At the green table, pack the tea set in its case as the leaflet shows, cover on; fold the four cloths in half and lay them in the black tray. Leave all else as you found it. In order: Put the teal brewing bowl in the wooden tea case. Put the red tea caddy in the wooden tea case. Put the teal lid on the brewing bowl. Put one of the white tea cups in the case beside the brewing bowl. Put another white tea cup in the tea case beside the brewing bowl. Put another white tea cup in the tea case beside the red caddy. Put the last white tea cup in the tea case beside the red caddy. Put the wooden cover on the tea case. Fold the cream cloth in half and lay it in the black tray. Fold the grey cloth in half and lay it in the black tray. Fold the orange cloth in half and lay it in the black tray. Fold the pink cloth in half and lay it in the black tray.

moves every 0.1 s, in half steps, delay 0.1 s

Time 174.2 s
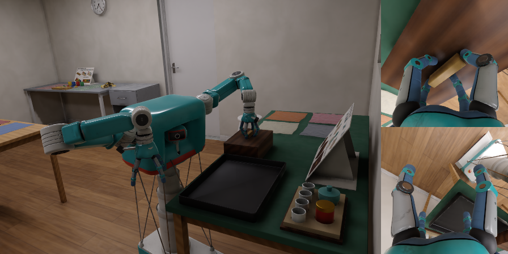C517 R456614487500600501563499577126t500427623i572500623m500572623r428500623e385571479 L571632629500600500450500413080t500547623i526500624m500454623r477500624e568567701

Li494500500r506500500
Li494500500r506500500
Li494500500r506500500
Li494500500r506500500
Li494500499
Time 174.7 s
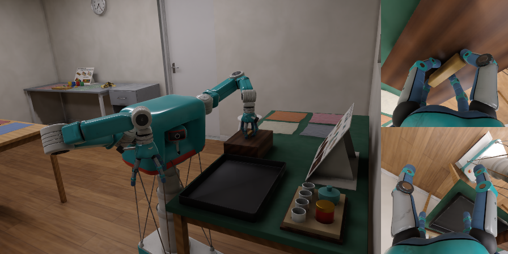C517 R456614487500600501563499577126t500427623i572500623m500572623r428500623e385571479 L571632629500600500450500413080t500547623i518500624m500454623r485500624e568567701

L500498500i493500499r501500499
Li496500500
Lt500486498i482500490m500520497r520500489
Lt500472493i469500475m500538488r535500474
Lt500464487i461500460m500549477r543500459
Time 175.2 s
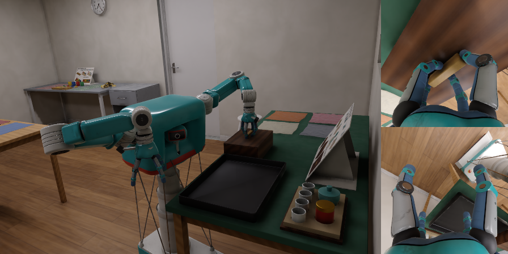C517 R456614487500600501563499577126t500427623i572500623m500572623r428500623e385571479 L571632629500600500450500413075t500545623i512500623m500456623r486500624e568567701

Li462500462r542500460
Li462500463m500547478
Lt500466488r541500461
hold
hold
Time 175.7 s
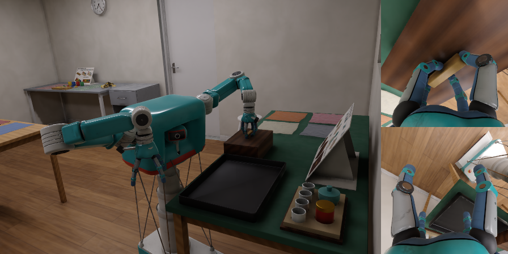C517 R456614487500600501563499577126t500427623i572500623m500572623r428500623e385571479 L571633629500600500450500413073t500543623i512500622m500457623r487500623e568567701

L499482502
L499468502
L500452500
L502440499
L508438494500498500500
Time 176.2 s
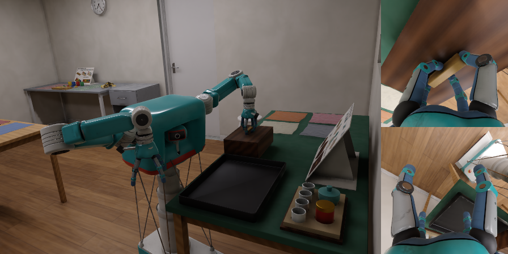C517 R456614487500600501564499577126t500427623i572500623m500572623r428500623e385571479 L571625629500600500450500413073t500543623i512500622m500457623r487500623e567566702

L513446491500494500500
L515458489500486500500i463500464
L518466488500480500500
L522470485500478500500
L525474482500478500500
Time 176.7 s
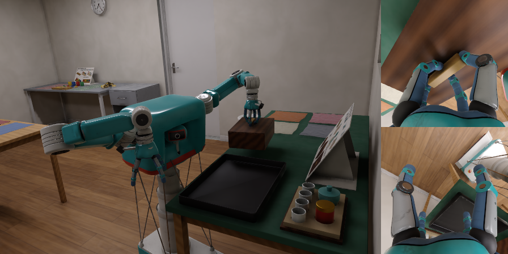C517 R456614487500600501563499577126t500427623i572500623m500572623r428500623e385571479 L576613626500600500462500407073t500543623i512500622m500457623r487500623e570565698

L530478479500476500500
L533480476500476500500
L536482472500478500500
L536486472500478500500
L531490477499482498500e515500475
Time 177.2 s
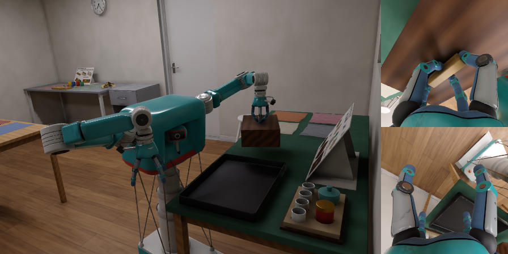C517 R456614487500600501564499577126t500427623i572500623m500572623r428500623e384571479 L586609619499600500484500401073t500543623i512500622m500457623r487500623e576568690

L523492483499488498500e509496482
R498496501 L511492490500494500500
L502496499500498500500
L499496502i463500465m501547478
hold
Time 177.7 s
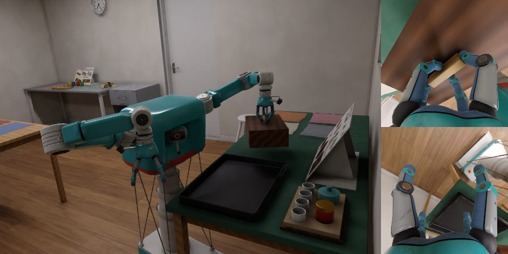C517 R456614487500600501564499577126t500427623i572500623m500572623r428500623e385571479 L589609616500600500490500400073t500543623i512500622m500457623r487500623e577567688

R498498499 L496494499
B500501495
B500501486
B499501476
R495498503 L498494501 B499500467
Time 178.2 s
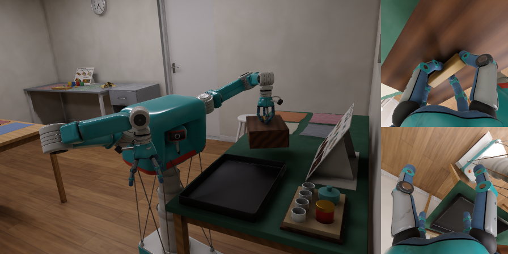C517 R453614487500600501566499575126t500427623i572500623m500572623r428500623e382571480 L590609613500600500487500401073t500543623i512500622m500457623r487500623e579567686

B499499459
R498498499 L501496498 B499498450
B499497442
L498494499 B499495436
Li463499466m501547478 B499493431
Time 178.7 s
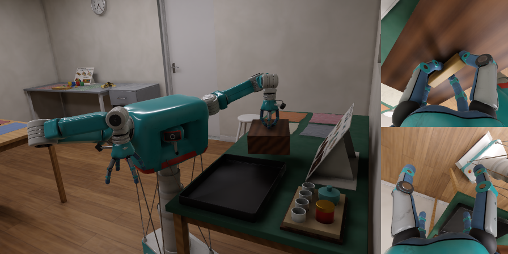C517 R429614493500600501580499561126t500427623i572500623m500572623r428500623e358570502 L589609588500600500467500405073t500543623i512500622m500457623r487500623e594567660

R498498499 L499496498 B499491426
B499490422
B499487420
B499485421
B500483420
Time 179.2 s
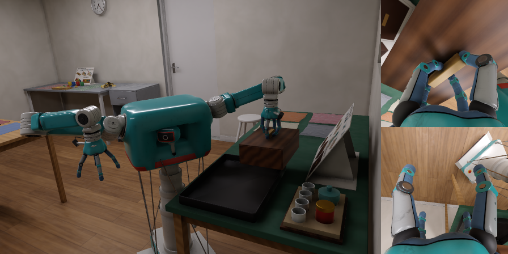C517 R402614505500600501592499539126t500427623i572500623m500572623r428500623e338570528 L581609556500600500445500417073t500543623i512500622m500457623r487500623e604567628

B500481421
B500478427
B500476434
B501473441
Li463499467m501547478r541499460 B500472449
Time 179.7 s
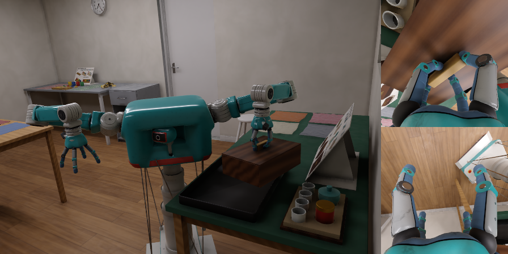C517 R375614528501600501600499508126t500427623i572500623m500572623r428500623e320570575 L561609521500600500421500438073t500543623i512500622m500457623r487500623e604567578

B500470460
B499468463
L499494502i464499467m501547478r541499460 B499467469
Li464499467m501547478r541499460 B499466476
R500498500 Li464499467m501547478r541499460 B498465485
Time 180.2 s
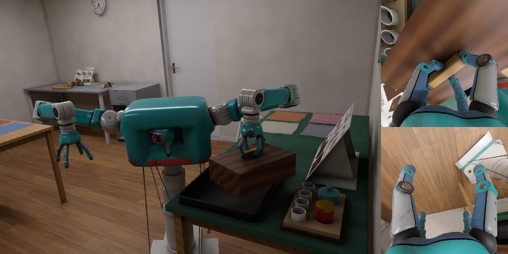C517 R367614539501600501600499495126t500427623i572500623m500572623r428500623e318570590 L550609508500600500414500449073t500543623i512500622m500457623r487500623e601567561

Li464499467m501547478r541499460
L502494507i464499468m501547478
Li464499468m501547478
Li464499468m501547478
Li464499468m501547478r541499461
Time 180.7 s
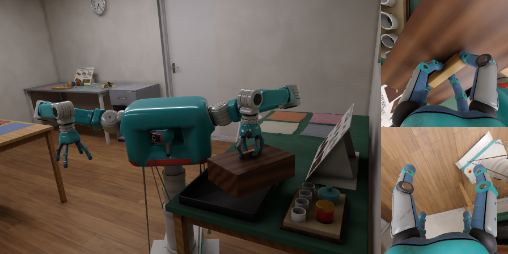C517 R366614539501600501600499494126t500427623i572500623m500572623r428500623e318570592 L549609507500600500414500449073t500543623i512500623m500457623r487500623e601567558

Li464499468m502547478r541499461
L499494502i464499468m502547478r541499461
Li464499468m502547478r541499461
Li464499468m502547478r541499461
Li464499468m502547478r541499460
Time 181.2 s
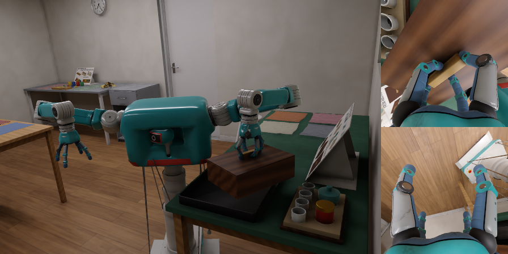C517 R366614539501600501600499494126t500427623i572500623m500572623r428500623e318571593 L549609507500600500414500450073t500543623i512500623m500457623r487500623e600567558

L504494501500498500500i464499468m502547478r541499460 B500500500
L517490496500494500500i464499468m502547478r541499460
L534488488500488500500i464499468m502547477r541499460
R498496506 L546484483500482500500i464499468m502547477r541499460
L556482482500478500500i464499468m502547477r541499460
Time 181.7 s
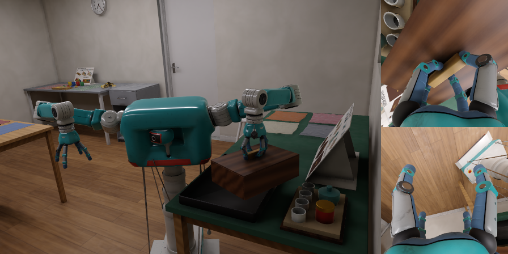C517 R366614539501600501600499494126t500427623i572500623m500572623r428500623e318570593 L556608503500600500418500442073t500543623i512500623m500457623r487500623e601567559

R502498501 L564486477500476500500i464499468m502547477r541499460
L562486475500474500500i464499469m502547478r541499461
L560488476498476499500i464499469m502547478r541499461
L560490476498476499500i464499469m502547478r541499461
L560492476500478500500i464499468m502547477r541499460
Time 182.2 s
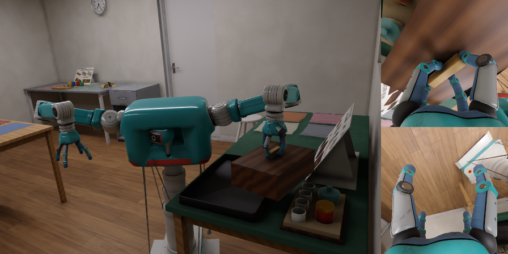C517 R366614539501600501600499494126t500427623i572500623m500572623r428500623e318570593 L571606497500600500432500427073t500543623i512500623m500457623r487500623e602567562

L561492472500482500500i464499468m502547477r541499460
L560494468498488499500i464499469m502547478r541499461
L559494466498490499500i464499469m502547478r541499461
L555496463501490498500i464499469m502547478r541499460
L552496458501492498500i464499469m502547478r541499460
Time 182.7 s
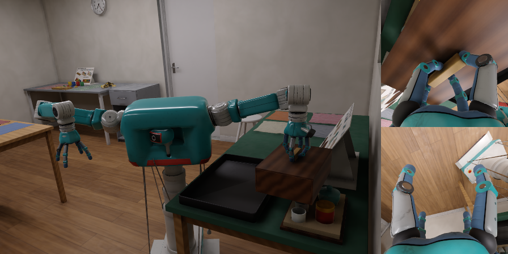C517 R366614539501600501600499494126t500427623i572500623m500572623r428500623e318570593 L588605488500600500444500417073t500543623i512500623m500457623r487500623e602569559

L551498455498492499500i464499469m502547478r541499460
L548498459498492499500i464499469m502547478r541499461
L537498468500494500500i464498469m502547478r541499460
L523498477500496500500i464498469m502547478r541499460
L511496490i464498469m502547478r541499460
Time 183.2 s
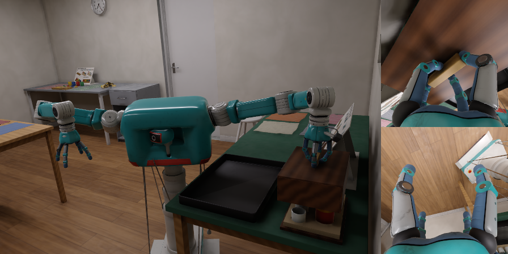C517 R366614539501600501600499494126t500427623i572500623m500572623r428500623e318570593 L600607478499600501449500414073t500543623i512500623m500457623r487500623e597571549

Li464498469m502547477r541499460
Li464498469m502547477r541499460
Li464498469m502547477r541499460
L499496502i464498469m502547477r541499460
L499502502i464498469m502547477r541499460
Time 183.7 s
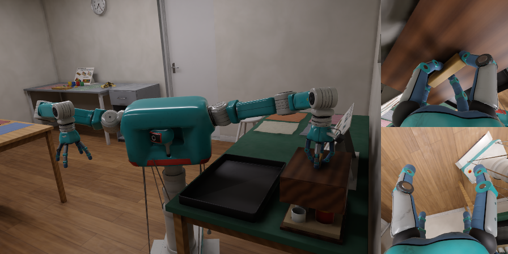C517 R366614539501600501600499494126t500427623i572500623m500572623r428500623e318570593 L601607477500600500450500414073t500543623i512500623m500457623r487500623e596571547

L499510502i464498469m502547477r541499460
L499520502500498500500i464498469m503547477r541499460
L499524502i464498469m503547477r541499460
L499524502i464498469m503547477r541499460e505502505
L499524502i464498469m503547477r541499460
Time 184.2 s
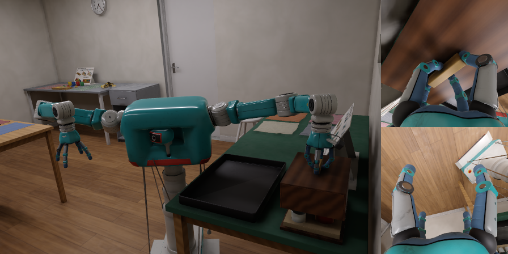C517 R366614539501600501600499494126t500427623i572500623m500572623r428500623e318570593 L601614477500600500450500413073t500543623i512500623m500457623r487500623e597573548

L499524502i464498469m503547477r541499460
L499526502i464498469m503547477r541499460
L499526502i464498469m503547477r541499460
L499522502i464498469m503547477r541499460
L499516502i464498470m503547478r541499461
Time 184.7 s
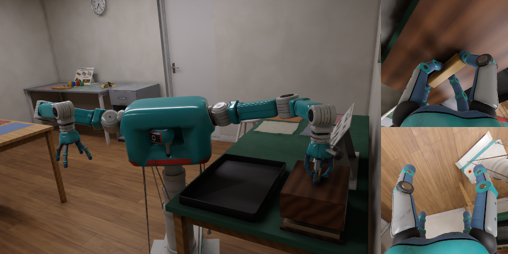C517 R366614539501600501600499494126t500427623i572500623m500572623r428500623e318570593 L601621477500600500450500413073t500543623i512500623m500457623r487500623e598575549

L499508502i464498470m503547478r541499461
L499502502i464498469m503547477r541499460
Li464498469m503547477r541499460
Li464498470m503547477r541499461
Li464498470m503547477r541499461
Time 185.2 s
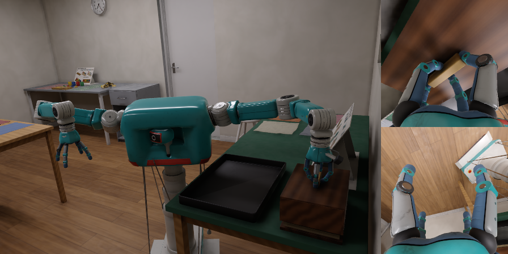C517 R366614539501600501600499494126t500427623i572500623m500572623r428500623e318570593 L601624477500600500450500413073t500543623i512500623m500457623r487500623e598576549

Li464498470m503547477r541499461
L501498502i464498470m503547477r541499461
L501502502i464498470m503547477r541499461
L501508502i464498470m503547477r541499461
L499508502i464498470m503547477r541499461
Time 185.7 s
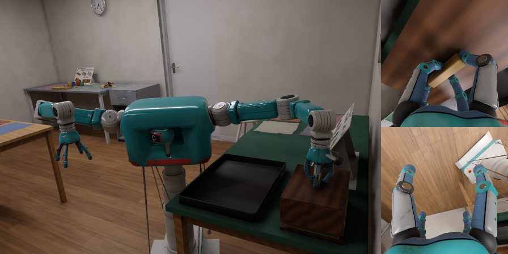C517 R366614539501600501600499494126t500427623i572500623m500572623r428500623e318570593 L601625477500600500450500413073t500543623i512500623m500457623r487500623e598577550

L499506502i464498470m503547477r541499461
L499502502i464498470m503547477r541499461
L499498502i464498470m503547477r541499461
Li464498470m503547477r541499461
Li464498470m503547477r541499461
Li464498470m503547477r541499461
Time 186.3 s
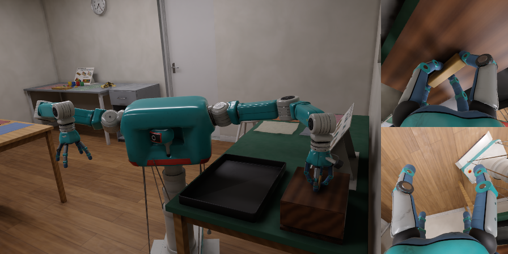C517 R366614539501600501600499494126t500427623i572500623m500572623r428500623e318570593 L601628477500600500450500413073t500543623i512500623m500457623r487500623e599577550

L499496502i464498470m503547477r541499461
L499502502i464498470m503547477r541498461
L499506502i464498470m503547477r541498461
L499506502i464498470m503547477r541498461
L499504502i464498470m503547477r541498461
L499500502i464498470m503547477r541498461
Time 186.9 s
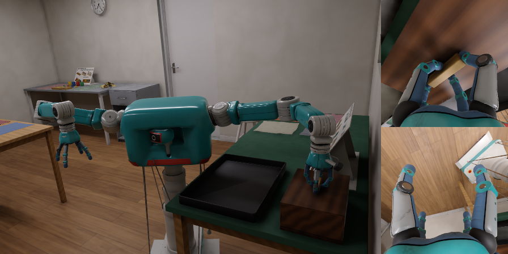C517 R366614539501600501600499494126t500427623i572500623m500572623r428500623e318570593 L601630477500600500450500413073t500543623i512500623m500457623r487500623e599578550

Li464498470m503547477r540498461
Li464498470m503547477r540498461
Li464498470m503547477r540498461
L499502502t500477494i474498483m502534489r530499478
Lt500494499i493500497m501509499r508500496
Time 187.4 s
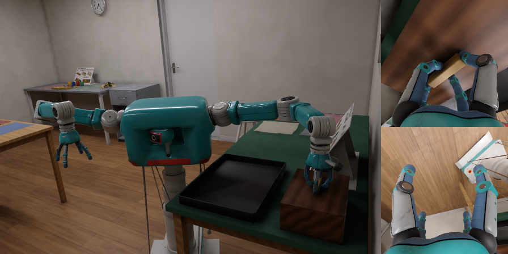C517 R366614539501600501600499494126t500427623i572500623m500572623r428500623e318570593 L601630477500600500450500413073t500543623i512500623m500457623r487500623e599578550

Lt500501500i501500500m500499500r499500500
Lt500502500i502500500m500498500r498500500
Lt500503500i503500500m500497500r497500500
Lt500504500i507500500m500496500r494500500
Lt500513500i526500499m500486500r474500499
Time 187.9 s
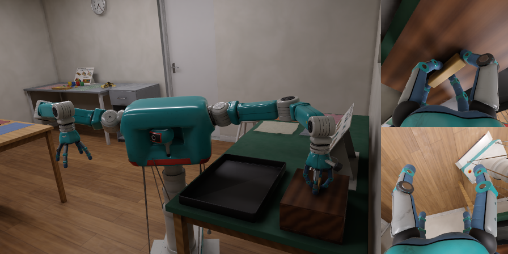C517 R366614539501600501600499494126t500427623i572500623m500572623r428500623e318570593 L601630477500600500450500413079t500547623i514500623m500454623r485500623e599578550

Lt500515500i544500497m500479500r457500497
Lt500509500i547500494m500477499r453500494
Lt500501500i539500492m500482498r474500497
Lt500495500i513500498m500489497r496500500
L502498501499500502500t500493500i494500503m500494499r506500503
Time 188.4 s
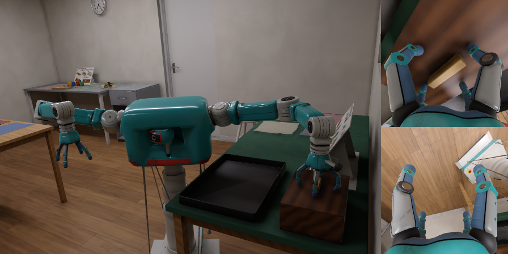C517 R366614539501600501600499494126t500427623i572500623m500572623r428500623e318570593 L601631477500600500450500413116t500560623i562500619m500431622r440500620e599578550

Li487500505m500512501r507500502
Li489500504m500517502r504500502
L499498502t500499500
Lt500502501m500507501
R500498500 Lt500502500m500507501r501500500
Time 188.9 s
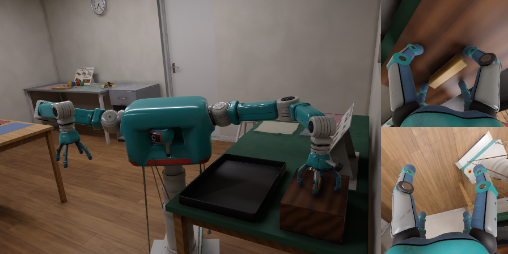C517 R366614539501600501600499494126t500427623i572500623m500572623r428500623e318570593 L601630477499600500450500413100t500554623i557500622m500440622r446500623e599578550

Lt500500501m500507501
Lt500498500
Lt500491500i484500500m500516501r514500500
Lt500481499i469500497m500530498r529500496
Lt500476496i462500492m500539493r536500492
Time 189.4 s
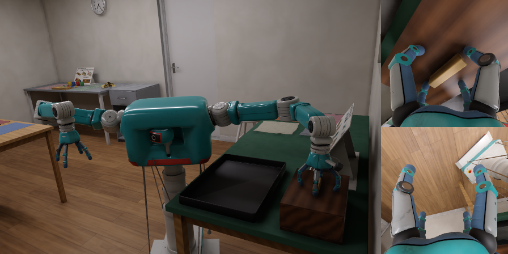C517 R366614539501600501600499494126t500427623i572500623m500572623r428500623e318570593 L601630477500600500450500413094t500552623i553500623m500445623r450500623e599578550

Lt500507500i510500500m500495500r488500500
Lt500510500m500489500
Lt500510500m500487500
Lt500504500i513500500m500488500
Lt500499500i509500500m500491500
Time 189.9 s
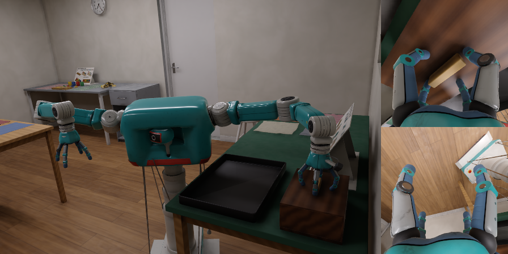C517 R366614539501600501600499494126t500427623i572500623m500572623r428500623e318570593 L601630477499600500450500413093t500554623i548500623m500448623r450500623e599578550

L501496502t500491500i494500500m500505500r507500500
L501474502t500485500i488500500m500511500r512500500
L493452504r512500500
L466442512500498500500t500497500i494500500m500512500r506500500
L441446520t500508499i495500500m500499500r505500500
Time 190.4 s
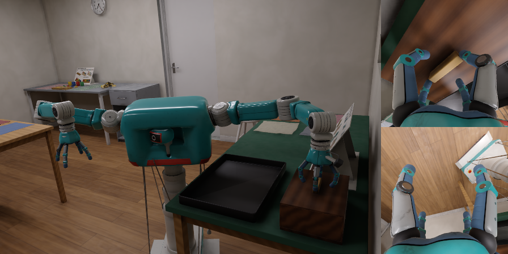C517 R366614539501600501600499494126t500427623i572500623m500572623r428500623e318570593 L600624477499600501451500413074t500541624i541500623m500454623r459500623e599575550

L423464526500498500500t500491498i487500498m500512499r513500498
L411480526500496500500t500499500i499500500m500501500r501500500
L406488527t500495500i500500501m500505500r500500501
L405492525500498500500t500494499i493500499m500510498r507500499
L407496523500496500500t500480495i474500491m500527492r526500491
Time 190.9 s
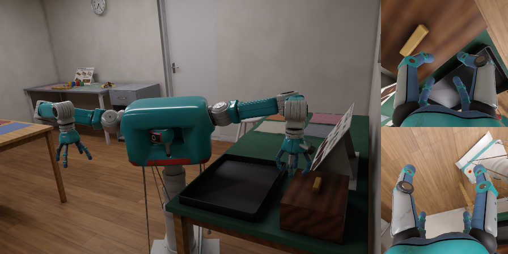C517 R366614539501600501600499494126t500427623i572500623m500572623r428500623e318570593 L579617483500600500453500412067t500540623i536500623m500461623r464500623e600573553

L405498523t500498500i502500500m500501500r498500500e488492482
L403498522502498501500m500492502
L406498521502496501500i515500504
L406500519r493500501
L404500519500498500500
